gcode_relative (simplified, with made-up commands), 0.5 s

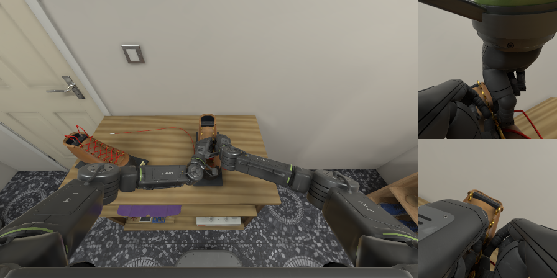R 587 -32 121, 36 26 -90, 93 -11 34, 0, tips 15 31 90, 16 44 92, 5 38 54, -9 36 48, -18 35 44. L 586 -14 125, 66 -38 -65, -71 0 -71, 0, tips 14 -31 90, 16 -46 92, 6 -37 62, -8 -33 55, -18 -33 50. Base. Head 0 50. Camera 131 0 713, 64 0 -77, 0 -100 0

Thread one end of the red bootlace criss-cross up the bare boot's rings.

T2 G91 G1 X0.0 Y0.0 Z0.0 A0.0 B0.0 C0.0 S0.2
T2 M100 (thumb) 1.0 -3.5 -1.1
T2 M100 (index) 0.5 3.7 -1.9
T2 M100 (middle) 0.0 -0.1 -1.2
T2 M100 (little) -0.2 0.0 -1.6
